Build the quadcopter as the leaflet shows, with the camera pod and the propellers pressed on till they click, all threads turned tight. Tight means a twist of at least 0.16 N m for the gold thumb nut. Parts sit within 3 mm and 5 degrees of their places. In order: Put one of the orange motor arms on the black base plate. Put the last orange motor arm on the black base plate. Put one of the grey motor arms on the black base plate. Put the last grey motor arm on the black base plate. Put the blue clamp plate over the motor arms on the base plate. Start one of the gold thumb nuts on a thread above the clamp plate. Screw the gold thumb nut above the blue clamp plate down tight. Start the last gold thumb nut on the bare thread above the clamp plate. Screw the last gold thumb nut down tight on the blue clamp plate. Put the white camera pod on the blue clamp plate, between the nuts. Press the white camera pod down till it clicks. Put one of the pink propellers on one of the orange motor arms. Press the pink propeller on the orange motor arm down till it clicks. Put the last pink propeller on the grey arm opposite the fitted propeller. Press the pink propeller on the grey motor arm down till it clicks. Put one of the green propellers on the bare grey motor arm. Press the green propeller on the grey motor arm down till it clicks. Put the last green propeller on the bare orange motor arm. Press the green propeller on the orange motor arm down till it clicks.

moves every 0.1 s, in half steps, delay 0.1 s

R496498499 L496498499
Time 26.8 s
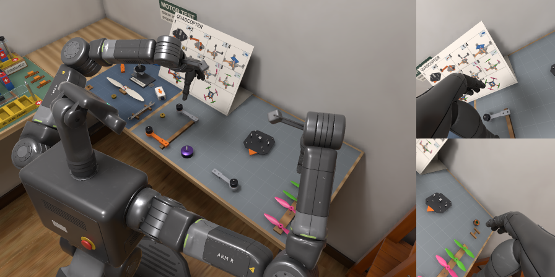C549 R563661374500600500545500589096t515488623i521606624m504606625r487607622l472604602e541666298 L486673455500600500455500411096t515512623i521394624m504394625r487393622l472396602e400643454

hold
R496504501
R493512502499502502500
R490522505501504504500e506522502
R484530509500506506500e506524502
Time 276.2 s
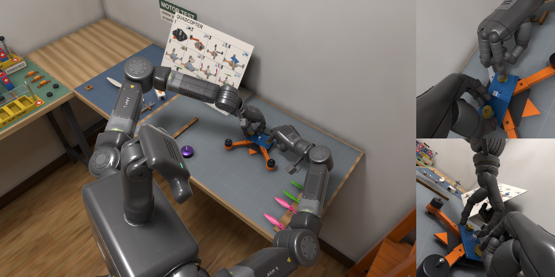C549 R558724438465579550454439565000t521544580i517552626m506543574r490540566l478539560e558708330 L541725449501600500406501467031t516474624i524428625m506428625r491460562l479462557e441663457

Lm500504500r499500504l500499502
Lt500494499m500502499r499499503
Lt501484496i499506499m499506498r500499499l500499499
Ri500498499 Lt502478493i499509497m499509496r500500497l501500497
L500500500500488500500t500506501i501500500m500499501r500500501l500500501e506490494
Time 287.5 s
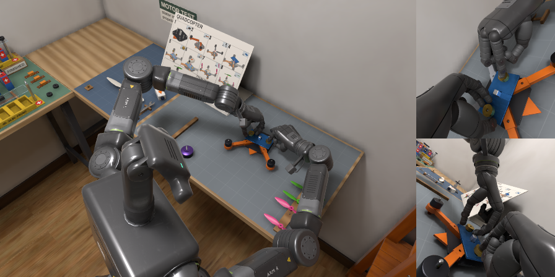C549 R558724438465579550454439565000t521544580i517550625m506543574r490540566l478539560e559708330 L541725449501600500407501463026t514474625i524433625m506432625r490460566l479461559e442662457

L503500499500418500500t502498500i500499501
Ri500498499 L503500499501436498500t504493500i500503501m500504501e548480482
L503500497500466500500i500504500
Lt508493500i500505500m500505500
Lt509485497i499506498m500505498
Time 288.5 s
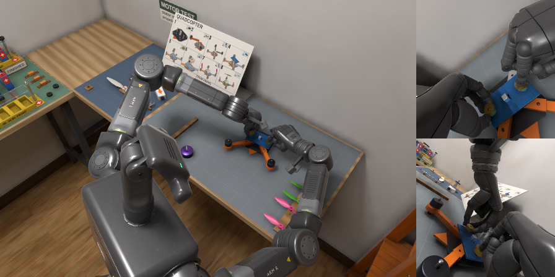C549 R558723438466579550454439565000t521544580i517550625m506543574r490540566l478539560e559708330 L540725450500600501436500423001t506460621i525439624m505447621r490460563l479461557e451658454

Ri500499499 L505500491498584499500t511495499i498507498m501496501l500500498
L507500492501566498500t510498501i499505499m500495502r500499497l500500498e472514507
L508500490501536498500t509500501i500505499m500495502l500499498
Ri500500499 L506500489t507500501i500503499m500496502r500499497l500499498
Lt507500500i500502499m500497501r500499499l500499499
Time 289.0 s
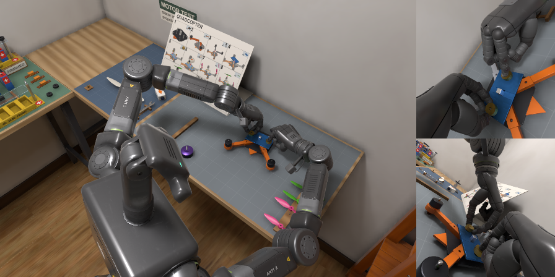C549 R558723438466579550454439565000t521544580i517550625m506543574r490540566l478539560e559708330 L540725450501600501406501465007t507462622i523438625m506442623r490459559l479460553e441662457

Ri500500499
L503500492498502499500t505498500i500501500l500500501
Lt501498500m500501500
Lt499499500i500499500m500501500l500501500
Lt500499500i500498500m500499500
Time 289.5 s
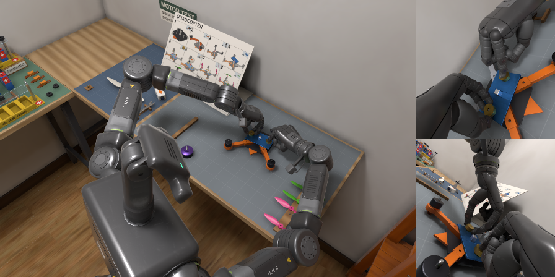C549 R558724438465579550454439565000t521544580i517551625m506543574r490540566l478539560e559708330 L541725449501600500406501467012t506466623i524437625m506440624r490458558l478459553e441662457

Lt501501500i500497500m500498500r500501500l500500499
Ri500499499 Lt501502500i500497500m500497500
Lt503506500i500495500m500494500r500501501l501500501
Lt507507501i500495500m500494501r500500502
Lt509507501i500497500m500497501r500499505l501501505
Lt506503501r500500504
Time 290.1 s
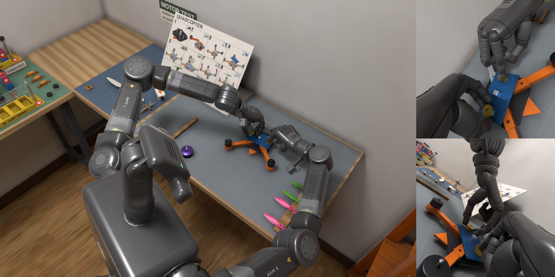C549 R558724438465579550454439565000t521544580i517551625m506543574r490540566l478539560e559708330 L541725449501600500406501467024t509472623i524431625m506434624r490459559l479460553e441662457

Lt502500500i500502500r500500504
Ll500500502
Ri500499499 Lt501494499m500502499r500501502l500500502
Ri500499499 Lt501490498i499503499m500504499r500500499l500500499
Lt501493499i500501500m500502500r500500497l500500498
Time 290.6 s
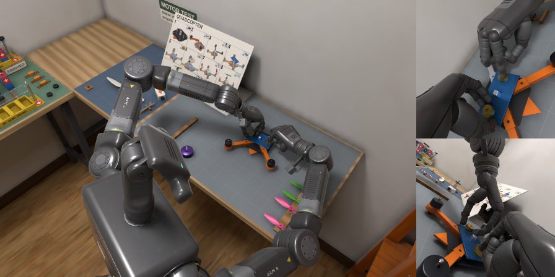C549 R558724438465579550454439565000t521544580i517551625m506543574r490540566l478539560e559708330 L541725449501600500406501467025t514474624i524432625m506434625r490460565l479461558e441662457

Lt501501501m501498501r499500500l501500500
Ri500499499 L503490499t502503501r500500502l500500502
L502476501r500500502
L500458500m500499500r500500502l500500502
L498448499
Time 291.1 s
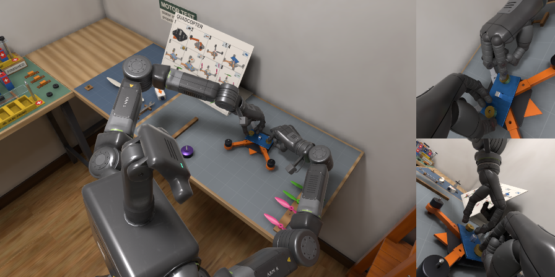C549 R558724438465579550454439565000t521544580i517551625m506543574r490540566l478539560e559708330 L541721449501600500406501467026t515474625i524433625m507433625r490460565l478461559e441661457

L498448499
L500460500
L500474500
hold
hold
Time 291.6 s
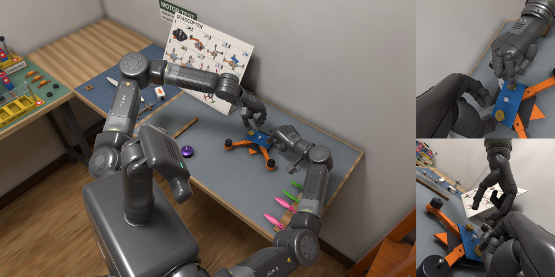C549 R558724438465579550454439565000t521544580i517551625m506543574r490540566l478539560e559708330 L541712449501600500406501467026t515474625i524433625m507433625r490460566l479461560e440658456

hold
Ri500498499 L500510500499472502500e513486494
L500520500499442502500e534480488
L503526499499420502500e550476483
L502528501500412500500e565476477
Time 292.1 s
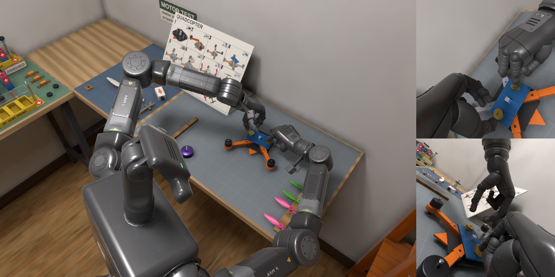C549 R558724438465579550454439565000t521544580i517551625m506543574r490540566l478539560e559708330 L541715449500600499421500439026t515474625i524433625m507433625r490460566l479461560e445655454

L501532498500410500500
L500536500502416501500
L500538500502446501500
L500534500500474500500t500496500i500502500m500503500
L500520500t500494500i500504500m500505500
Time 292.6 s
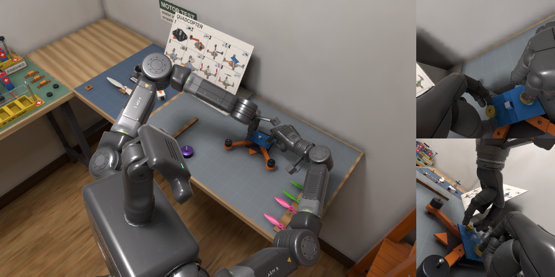C549 R558724438465579550454439565000t521544580i517551625m506543574r490540566l478539560e559708330 L541723449500600500465500406026t515474625i524433625m507433625r490460566l479461560e458654450

Lt500494500i500504500m500505500
Lt500495500i500504500m500505500
Lt500496499i500501500m500502499
Lt502482493i499507497m499508496r500500498l500500498
L500502500500508500500t503469487i498514495m499514493r500500497
L499500502500550500500t504469486i498514495m499515493r500500497l501500497e459502516
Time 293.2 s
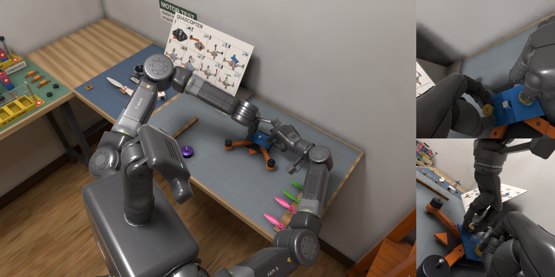C549 R558724438465579550454439565000t521544580i517551625m506543574r490540566l478539560e559708330 L541725449500600500466500406014t515467624i524438625m506438625r490460565l479461559e460655450

L499500502500594500500t504467484i497516494m499517492r500500497
L499500502500612500500i497514494m500516492r500500497l501499498
L500500500501606498500t498472487i497513495m501511495r500500497l501500498e428526524
L503500499501586498500t493478491i498512496m501507497r500500497l500500498
L503498499501548498500t490479491i499512496l500500498
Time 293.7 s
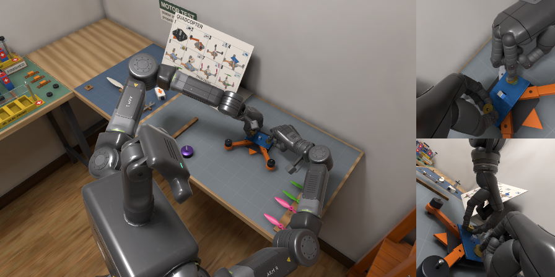C549 R558723438466579550454439565000t521544580i517550625m506543574r490540566l478539560e559709330 L540725449499600500415499448009t524464623i523438625m506441624r490460561l479460555e445659456

Lt488481492i499511496r500499497l500500498
Lt487481492i499509497m500507497l500499498
Lt486482492i499508497l500499498
L500498500t489485494i499507498m500506498
L500498500500502500500t495494498i500503499m500503499l500501500
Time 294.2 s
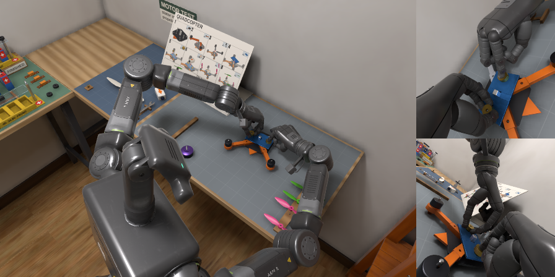C549 R558724438465579550454439565000t521544580i517551625m506543574r490540566l478539560e559709330 L541725449500600500406500466009t523464623i523440624m505441624r490459557l478459552e442660457

Lt501500500i500499500m501500500r500500501l500501501
Lt500501500i500499500m501499500
Lt499501500i499498500m500498500
Lt499502500i499498500m500498500
L500500500t499504500i500496500m500496500
Lt499504500
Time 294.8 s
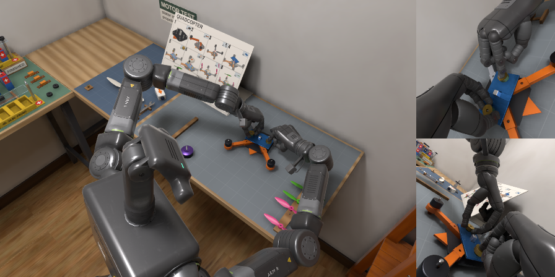C549 R558724438465579550454439565000t521544580i517551625m506543574r490540566l478539560e559709330 L541725449500600500406500467014t525467623i523437625m505438625r490459558l478460553e442660457

Li500499500
Lt495503500m500498500r500500502l501500503
Lt493503501i500499501
Lt493502501r500501505
Lm501499501l500500502
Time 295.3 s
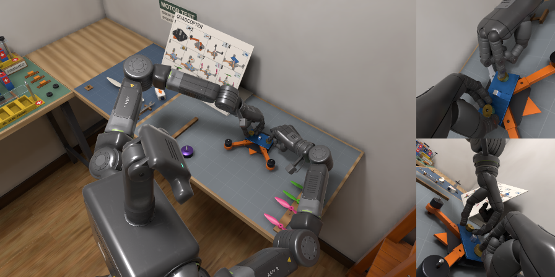C549 R558724438465579550454439565000t521544580i517551625m506543574r490540566l478539560e559709330 L541725449500600500406500467022t520472624i523435625m506434625r490459560l479460555e442660457

Lt497501500i501499500r500500504
Lr500500502l500500502
Lt498501500r500500502
Ll500500502
hold
L499502497l500501501
Lt500501500m500500499
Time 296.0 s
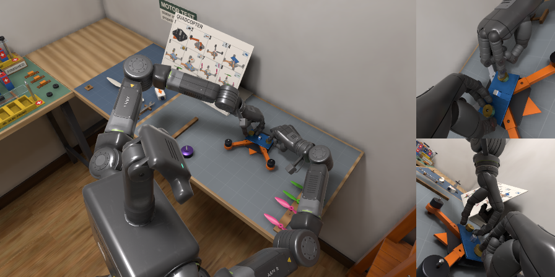C549 R558724438465579550454439565000t521544580i517551625m506543574r490540566l478539560e559709330 L541725449500600500406500467025t515473624i524433625m506433626r491460565l478460559e442660457

hold
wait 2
L500486500t501502501i499500500m500500501
L500470500
L502450501t501500500
L500446500t500499500
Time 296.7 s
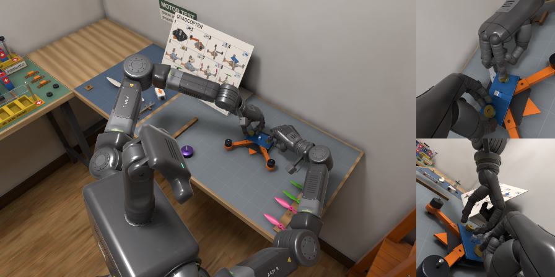C549 R558724438465579550454439565000t521544580i517551625m506543574r490540566l478539560e559709330 L541721449500600500406500467027t515475625i523433625m506433625r491460565l478461559e441659456

L500450500e496480494
L500464500i501500500e496480494
L501480498
Lr499500501
L500500500
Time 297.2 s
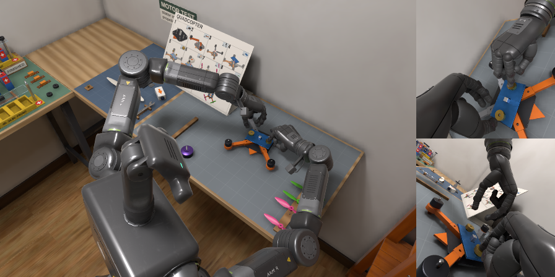C549 R558724438465579550454439565000t521544580i517551625m506543574r490540566l478539560e559708330 L541712449500600500406501467026t515474625i524433625m506433626r491460565l478461559e440655455

hold
L500498500
hold
hold
L502498501
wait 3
Lt500501500i500498501m500499500
Lt499509501i500488502m500493501r500501505l501500502
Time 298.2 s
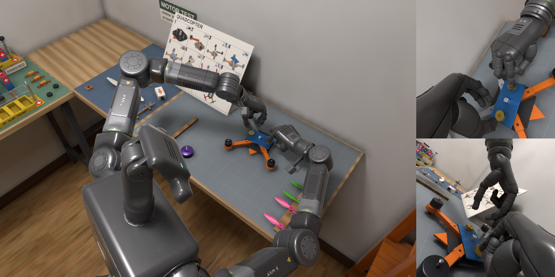C549 R558724438465579550454439565000t521544580i517551625m506543574r490540566l478539560e559708330 L541712449500600500406500467026t515474625i524433626m506433626r490460566l478461559e440655455

Lt499522502i498477502m499481502r500498525l501502514
Lt500532499i497468498m498471501r497472550l499490538
Lt501528497m498473500r498446548l493458546
Li499485497m498480498r497438525l492438527
L500498500r501465505l495451504
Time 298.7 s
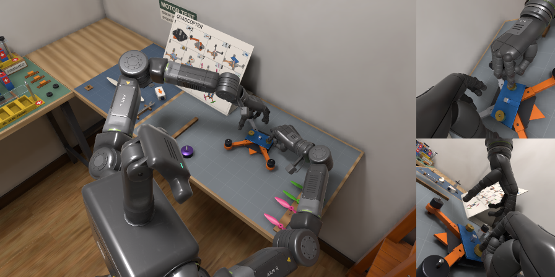C549 R558724438465579550454439565000t521544580i517551625m506543574r490540566l478539560e559708330 L541712449500600500406500467093t515508624i521398625m505401627r487422622l475436608e440655455

Lr501484498l499475493
Lr501493499l500490495
L486498510t500496501i499510501m500505499r500504499l500507503
L462496525t499490501i499515501m500511499r500511500l501509504
L434492545t499485501i500514501m500512500r500511500l501509504
